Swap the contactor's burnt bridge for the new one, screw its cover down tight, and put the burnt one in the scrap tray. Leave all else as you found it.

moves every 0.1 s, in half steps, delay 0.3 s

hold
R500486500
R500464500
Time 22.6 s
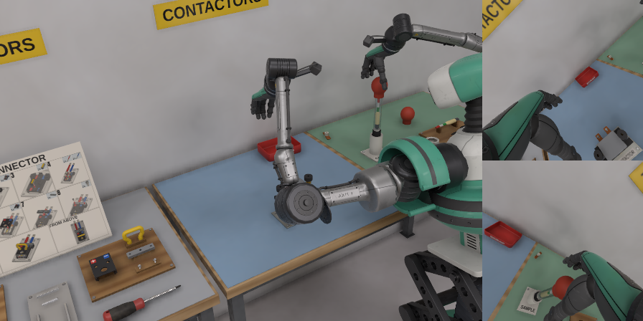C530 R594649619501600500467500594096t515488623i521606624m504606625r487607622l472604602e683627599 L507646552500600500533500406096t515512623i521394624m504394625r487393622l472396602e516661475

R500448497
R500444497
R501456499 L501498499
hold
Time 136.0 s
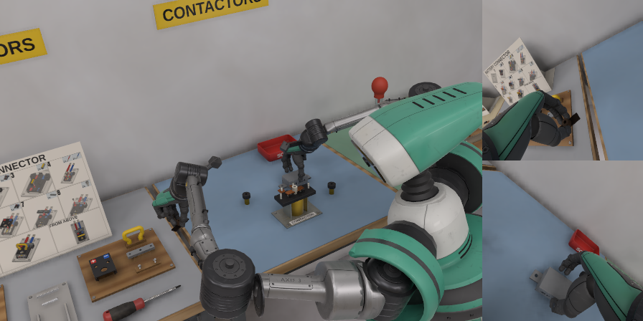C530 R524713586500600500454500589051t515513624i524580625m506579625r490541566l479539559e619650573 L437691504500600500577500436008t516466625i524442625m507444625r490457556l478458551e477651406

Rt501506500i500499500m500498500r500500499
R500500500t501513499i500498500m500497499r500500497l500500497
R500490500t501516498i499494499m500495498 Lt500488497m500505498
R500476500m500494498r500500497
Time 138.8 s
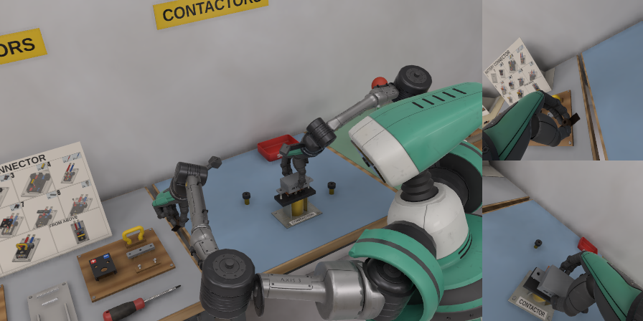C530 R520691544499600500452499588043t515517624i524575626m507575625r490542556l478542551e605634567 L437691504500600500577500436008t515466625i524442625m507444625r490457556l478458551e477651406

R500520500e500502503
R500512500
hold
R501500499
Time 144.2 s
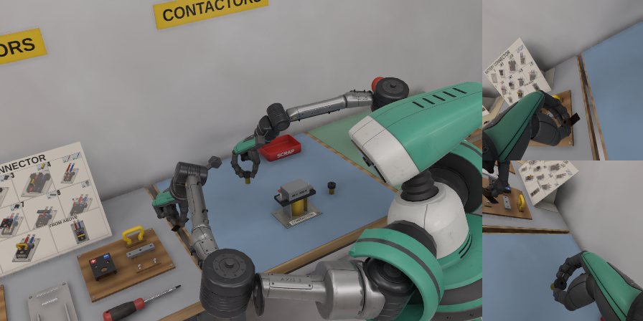C530 R486689558500600500407500536019t515530624i524563625m507564625r490540559l479540553e592641567 L437691504500600500577500436008t515465625i524442625m506444625r490457556l478458551e477651406

R583498430499478499500t501514496
R561520448499482499500i499494498m499492497r500501499l500501499
R534528469499488499500r499501499
Rt500511497i499495499
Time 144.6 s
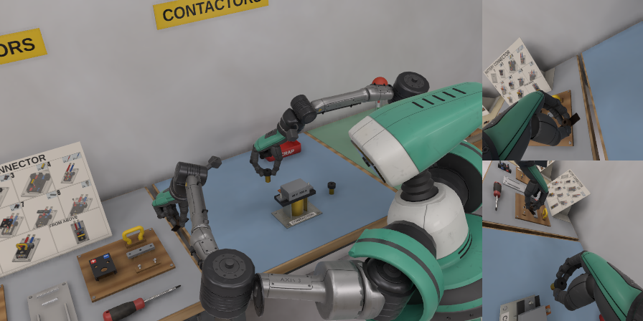C530 R503682543499600501402499519019t515530624i524563625m506564625r490541557l478541552e605639569 L437691504500600500577500436008t515465625i524442625m506444625r490457556l478458551e477651406

Rt500509498i499497500m500493498r500501499
R501500499i499497499m501494498
hold
hold
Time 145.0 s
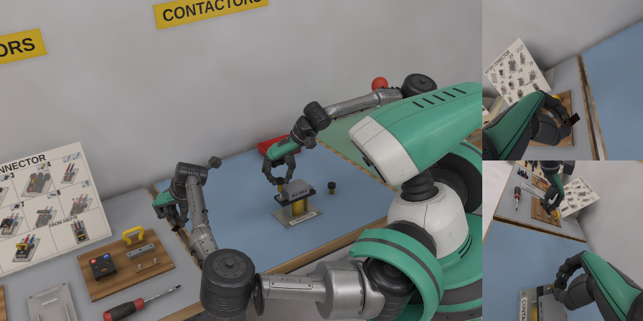C530 R509686538499600500401499512018t515530624i524563625m505564625r490542556l478542551e611642570 L437691504500600500577500436008t515465625i524442625m506444625r490457556l478458551e477651406

R496502496
R493504493500500503500
R494506491
R499506496
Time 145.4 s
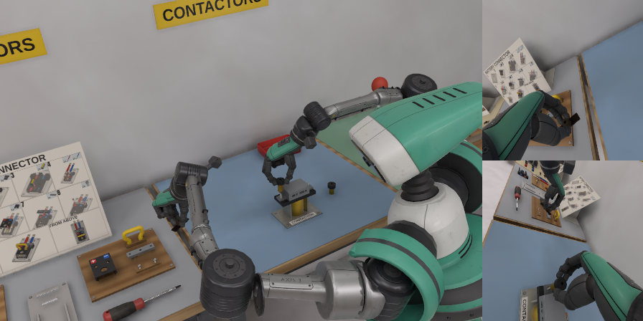C530 R509686538500600500401500512019t515530624i524563625m507564625r490543556l478542551e611642570 L437691504500600500577500436008t515465625i524442625m506444625r490457556l478458551e477651406

R500510500
R501514501499498501500
R501514501499492501500
R500512500500486500500
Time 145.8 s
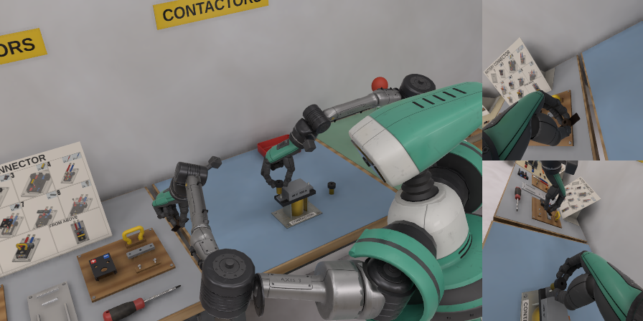C530 R508687537498600500401498512019t515530624i524563625m507564625r490543556l478542551e610642570 L437691504500600500577500436008t515465625i524442625m506444625r490457556l478458551e477651406

R500514500500482500500t500511497m499493498
R501516501500480500500t500512496i499495499m499493497
R503514503t500514496m500492497
Rt500513496m500492497
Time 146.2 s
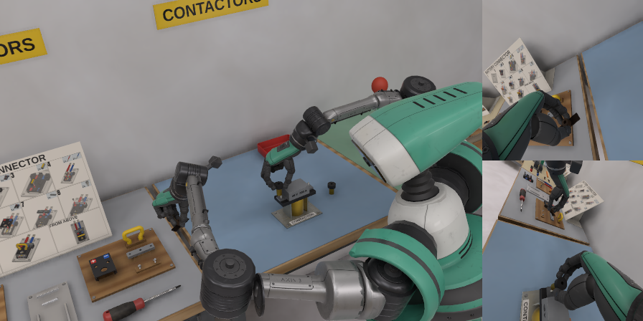C530 R508689537498600499400498506019t516530624i524563625m507564625r490543556l478542551e611643571 L437691504500600500577500436008t515465625i524442625m506444625r490457556l478458551e477651406

hold
Rt499512496i499494498
hold
R501502501500508497500
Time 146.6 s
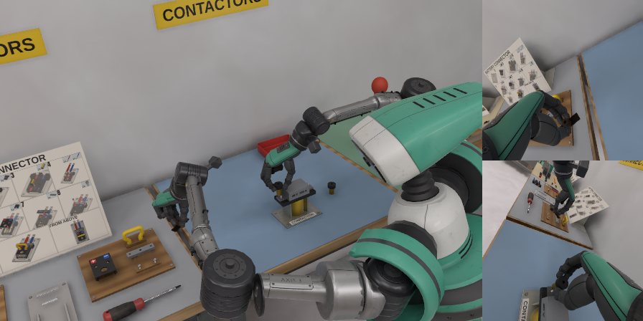C530 R508690537497600499400497498018t517531624i524563625m506564625r490543556l478542551e612645572 L437691504500600500577500436008t515465625i524442625m506444625r490457556l478458551e477651406

R501488499500522497500
R501482499500526500500e494476491
hold
R501492499500506500500
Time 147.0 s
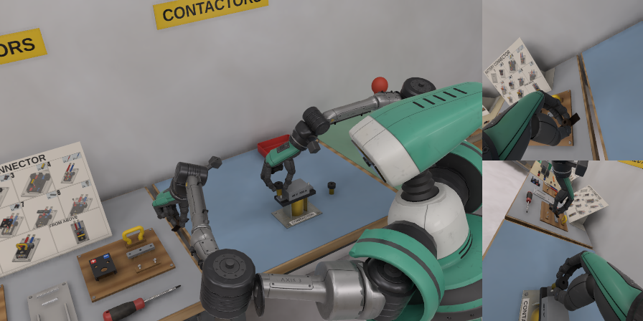C530 R508690537498600499400498502018t516531624i524562625m506564625r490543556l478542551e612645571 L437691504500600500577500436008t515465625i524442625m506444625r490457556l478458551e477651406

Rt498512497i499495499
hold
hold
R506502503506500503500
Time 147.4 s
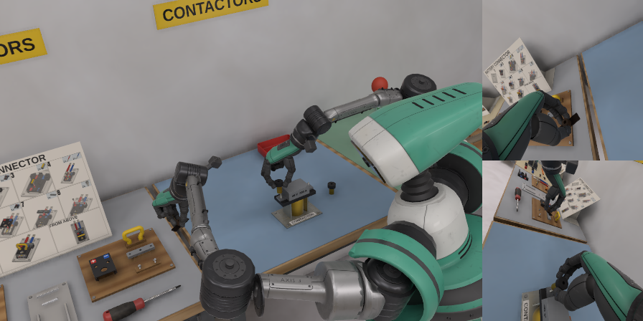C530 R508687537498600499401498512018t516531624i524562625m506564625r490543556l478542551e611642570 L437691504500600500577500436008t515465625i524442625m506444625r490457556l478458551e477651406

R511504506508500506500t501513496i500497499
R510504504508500506500
R504504501
R500508500
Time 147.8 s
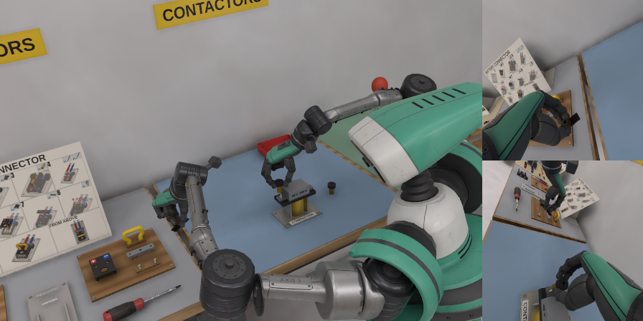C530 R509688537497600501401497512018t514530624i523561625m506564625r490543556l478542551e611642570 L437691504500600500577500436008t515465625i524442625m506444625r490457556l478458551e477651406

R500514500499498499500
R501514501500492500500
R501512501500484500500
R500510500500480500500
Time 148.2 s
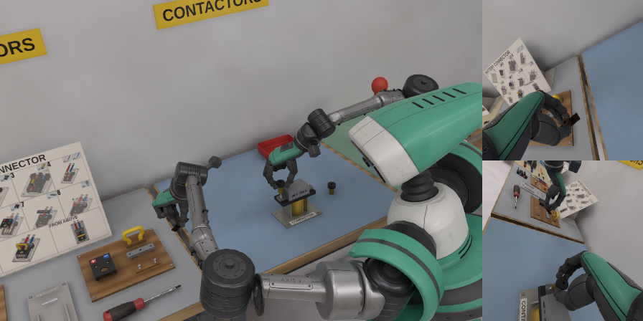C530 R509689537495600504401494512018t515530624i524562625m506565625r490543556l478542551e613642571 L437691504500600500577500436008t515465625i524442625m506444625r490457556l478458551e477651406

R500510500500482500500
R500506500500488500500
hold
hold
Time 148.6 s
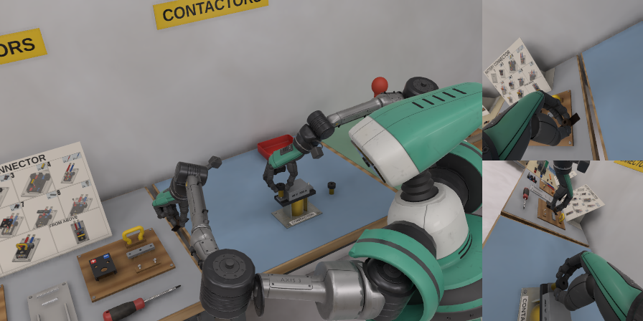C530 R509692538495600503400494501018t515530624i524562625m506565625r490543556l478542551e614645571 L437691504500600500577500436008t515465625i524442625m506444625r490457556l478458551e477651406

hold
R500504500494542494500 Lt501487496i498506498m500504498
R500504500490586490500e455460485
R499504499493612493500t501512497i499495499m500490496
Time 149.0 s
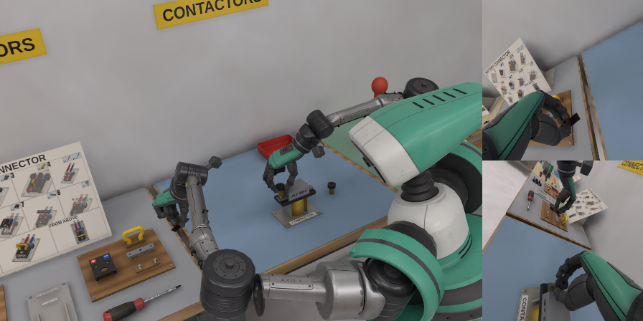C530 R510692537495600503400495498018t515531624i524562625m506565625r490543556l478542551e614645572 L437691504500600500577500436008t515465625i524442625m506444625r490457556l478458551e477651406

R500502500497616497500
R503502500500618500500e406448458
R503502500500618500500
R503500500500618497500
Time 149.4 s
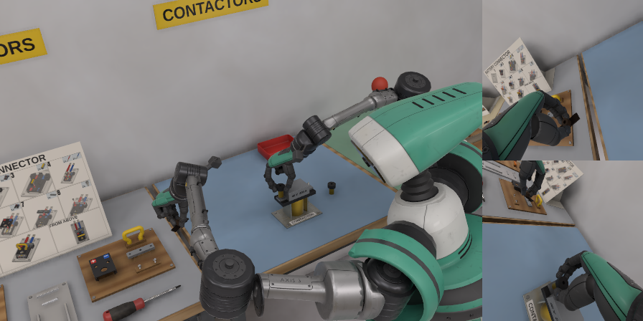C530 R509692537500600500414500551018t515531624i524562625m506565625r490543556l478542551e607639569 L437691504500600500577500436008t515465625i523441625m507443626r490457556l478458551e477651406

R503502497500618497500e403474441
R504502496500618497500e415466430
R506502497501618499500m500492497e427464426
R506502497499620499500e435470424
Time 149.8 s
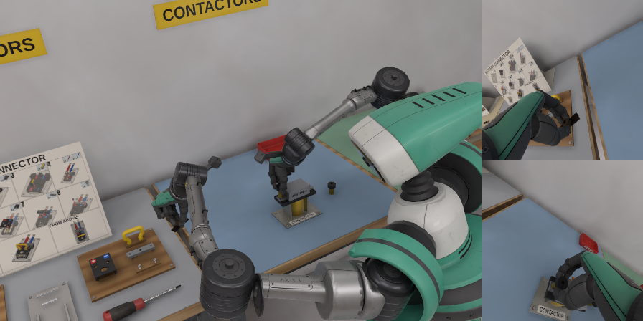C530 R509692538500600499477500597018t516531624i524562625m506565625r490543556l478542551e588631561 L437691504500600500577500436008t515465625i523441625m507443626r490457556l478458551e477651406

R504500496499620499500e443488438
R506500494499618499500
R506500494499618499500
R506500494497618500500
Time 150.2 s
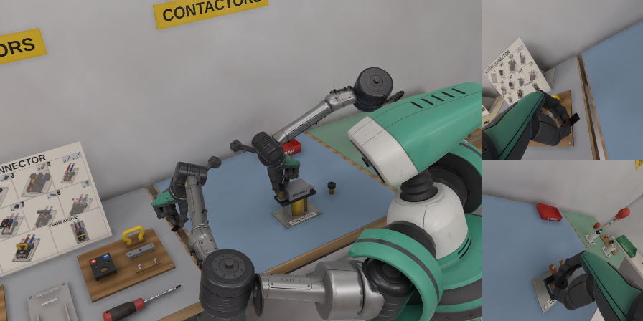C530 R509692538500600500555500584018t517531624i524563625m507564624r490543556l478542551e573625547 L437691504500600500577500436008t515465625i523441625m507443626r490457556l478458551e477651406

R504500493497618500500
R504500493497616500500
R504500493499616499500t497514496m499493498
R503498494497618500500e524506533
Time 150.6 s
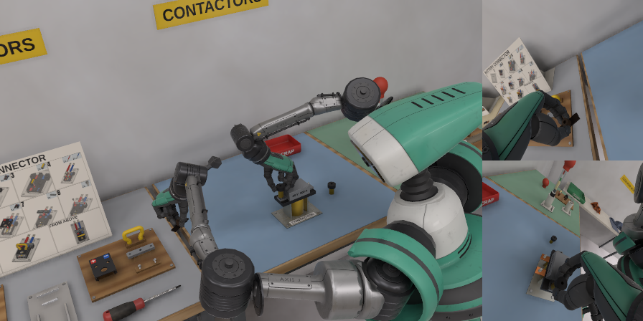C530 R509692539500600501598500518018t517530624i525562625m507564624r490543556l478542551e565629542 L437691505500600500577500436008t515465625i523441625m507443626r490457556l478458551e477651406

R502498493499618501500
R500498494499618501500
R500496494499618501500e577498559
R500496494497620503500e595504566
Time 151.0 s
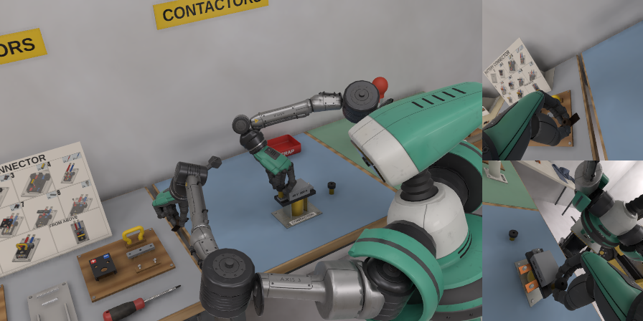C530 R509692539500600501582500442018t516529625i524561625m506563625r490543556l478542551e566633547 L437691505500600500577500436008t515465625i523441625m507443626r490457556l478458551e477651406

R499494496497618503500e605502559
R500494497499618501500e608500548
R499494499499618501500e608506540
R499494499500618503500t503515496i499497499e604512532
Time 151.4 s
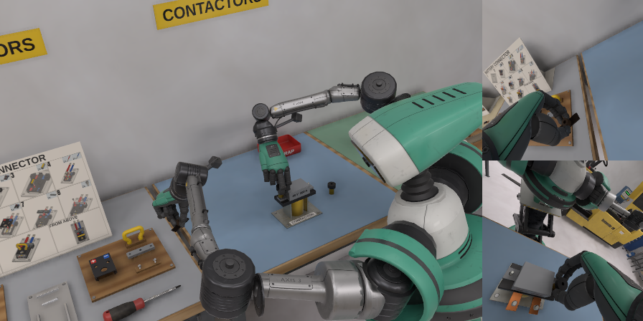C530 R510692538501600501514501401018t515529625i524561625m506563625r490543556l478542551e581632558 L437691504500600500577500436008t515465625i523441625m507443626r490457556l478458551e477651406

R497494500500614503500t503512497i499498499m500494498e592506520
R497494500500588503500t500504499i500499500m500498499e564500508 Lt502488496m499506497
R499494499497558503500t498499500i500499500m500500499
R499496501499530501500t498498500i500500499m500501500e516502502
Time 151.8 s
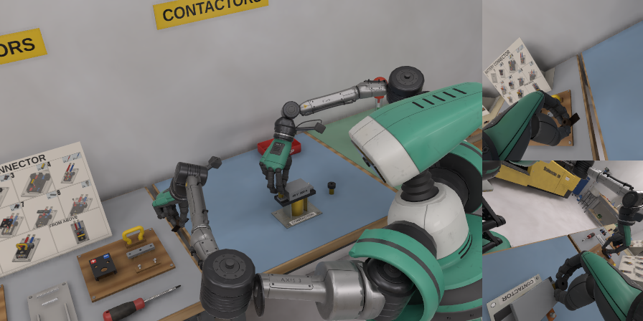C530 R510692538501600501439501421018t514530624i524561625m506564625r490543556l478542551e601633566 L437691504500600500577500436008t515465625i523441625m507443626r490457556l478458551e477651406

Rt499498500i500501500m500502500
Rt500498500i500502500m500502500
Rt500496500i500506500m500505500r500500501l500500501
R501500499t501496500i499507500r500499504l500498504
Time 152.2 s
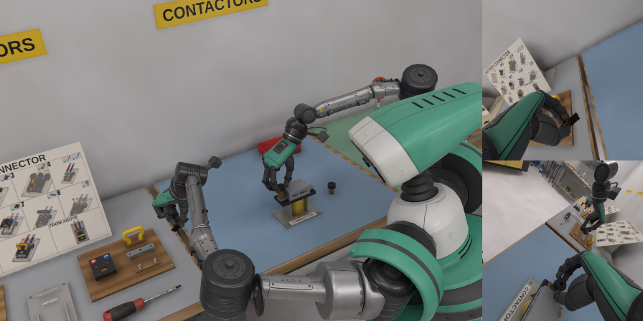C530 R509691538500600500415500448022t513527625i524563625m506565625r490543556l478542551e610633567 L437691504500600500577500436007t515465624i523441625m506443625r490457556l478458551e477651406

Rr500497505l500499503
Rt501499500r500498506l501498505
R500500500500480500500t501500500r500500504l501500503
R500498500501436499500r500500504l500501503
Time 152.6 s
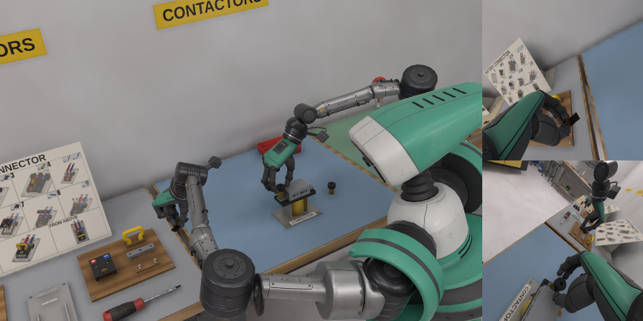C530 R509691538500600500414500448032t514523625i524569625m506570625r490542558l478541553e611634567 L437691504500600500577500436007t515465624i523441625m506443625r490457556l478458551e477651406

R500498500501398499500r500500502l500500502
R500498500499382499500r500500502
R500498497499380499500e398524485
R500498497499380499500r500500501l501500501
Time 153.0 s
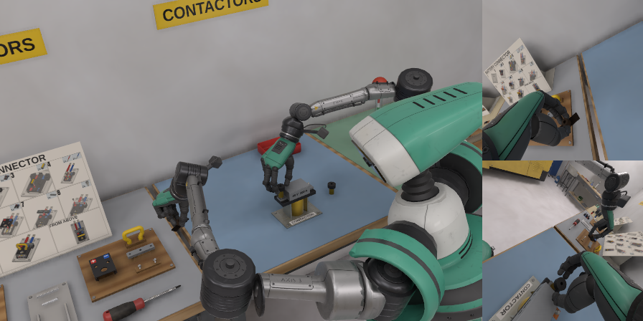C530 R510691538500600501431501427033t514523625i523570625m506571625r490540564l478541557e608636568 L437691504500600500577500436007t515465624i523441625m506443625r490457556l478458551e477651406

R500498497500380500500
R500500497500380500500l500499501
R501500499501382499500l500499501
R501500499503386497500e422492442
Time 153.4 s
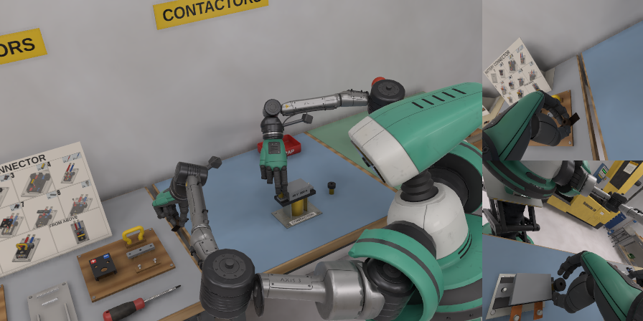C530 R509691538500600500496500400033t515523625i523570625m506571625r490540566l478540559e589642566 L437691504500600500577500436007t515465624i523441625m506443625r490457556l478458551e477651406

R500500497504388499500e437452430 Le500500500
R500498497503386500500e450418414
R501496499503382500500e469418419
R503496500503380500500e487440443
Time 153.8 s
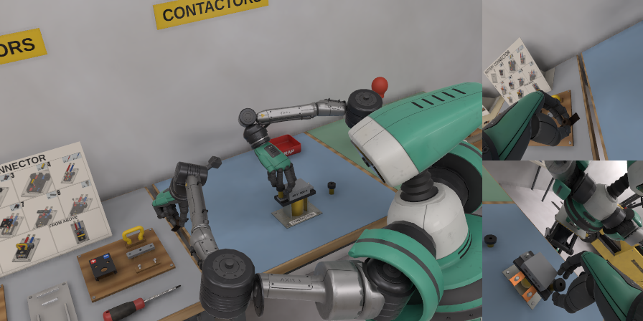C530 R509691538500600499576500435033t515523625i523570625m506571625r490540566l479539560e571644557 L437691504500600500577500436007t515465624i523441625m506443625r490457556l478458551e477651406

R501500501503380500500
R500500503503382500500
R500498500503382500500e530466502
R499496499503380500500
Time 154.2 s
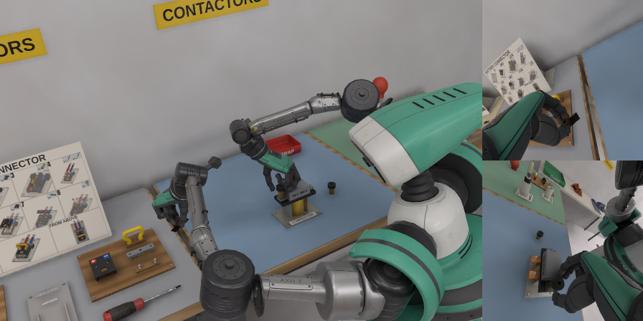C530 R509691538500600499599500510033t515523625i523571625m506571625r490540566l479539560e565631543 L437691504500600500577500436007t515465624i523441625m506443625r490457556l478458551e477651406

R501496499501380499500
R501498499500382500500e565476535
R501498501500382500500
R501498501500382500500
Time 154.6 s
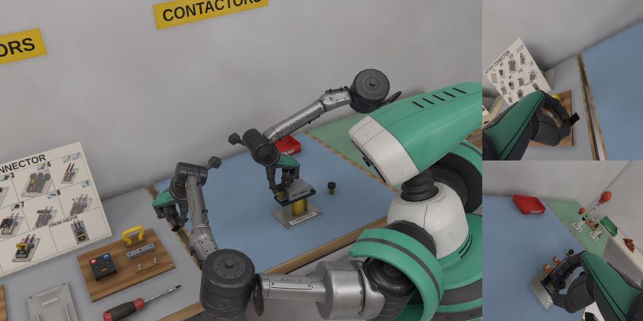C530 R509691538500600500560500580033t515523625i523570625m506571625r490540566l479539560e570624543 L437691504500600500577500436007t515465624i523441625m506443625r490457556l478458551e477651406

R501498501501382499500e591508556
R500500500501382501500
R500500500501382501500
R501500501500382500500e595552558
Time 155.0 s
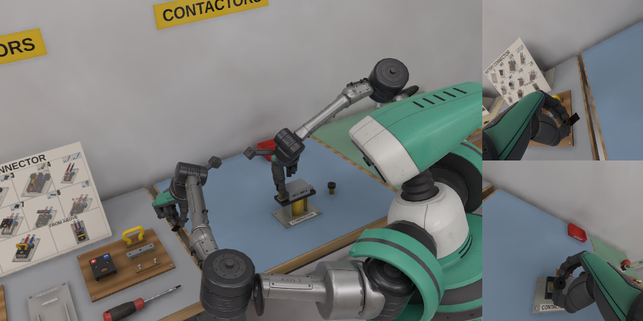C530 R509691538501600500482500598033t515523625i523571625m506571625r490540566l479539560e584621552 L437691504500600500577500436007t515465624i523441625m506443625r490457556l478458551e477651406

R503500503500384500500t500505500i500496500m500496500
R503502503500388500500t500506500i500495500m500495500
R501504501500398500500t500506500i500495500m500495500
R499502504499434501500t500506500i500495500m500495500
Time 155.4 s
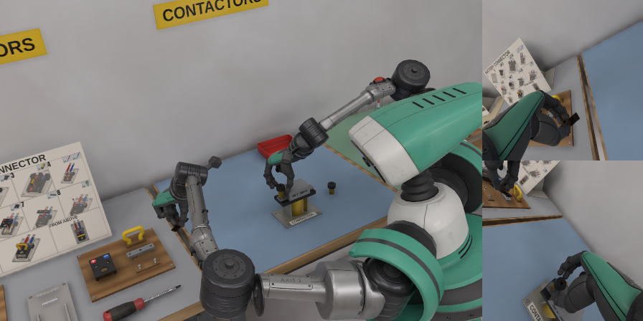C530 R509691538501600501416500554033t515523625i523570625m506571625r490540566l479539560e603628563 L437691504500600500577500436007t515465624i523441625m506443625r490457556l478458551e477651406

R499500501497472500500i500495500m500499500
R500500500t501505498i500499499m500498499l500500499
Rt501509497i499498499m500497498r500500497l500500498
R500500500500500500500t501513496i499496499m500495498l501500497
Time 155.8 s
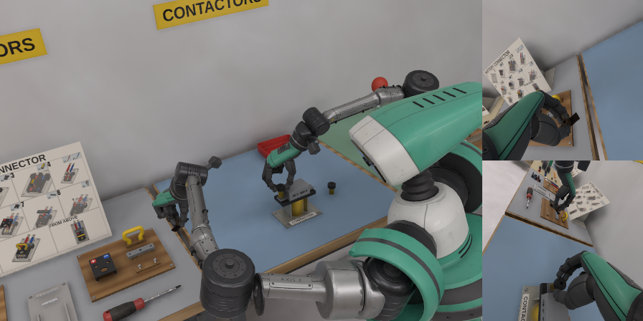C530 R509691538500600501400500499021t515529625i524564626m506565626r490540566l479539560e613639569 L437691504500600500577500436007t515465624i523441625m506443625r490457556l478458551e477651406

Rr500500497
Rt501513496i500494498m500494498r500500497l501501497
R500500500500518500500r500500497e499482493
R500500500500556500500t500514496i499494498r500500497l500500498e483474488
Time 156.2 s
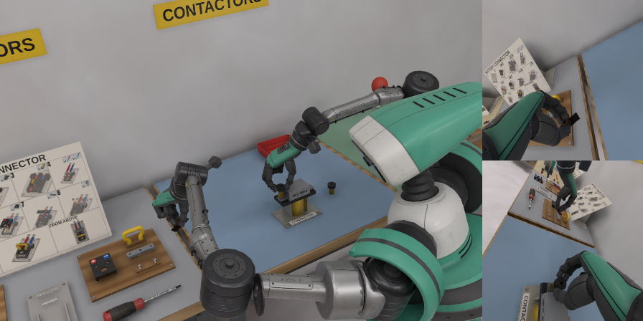C530 R509691538500600500400500498019t515530624i523564625m506564625r490540563l479539557e613639570 L437691504500600500577500436007t515465624i523441625m506443625r490457556l478458551e477651406

R501500499500590500500m499494498r500500497l500500498 Lt501489496
R499500499500610500500t501514496l500500498
R499500499500616500500r500501498l500501498
R500500500499618501500
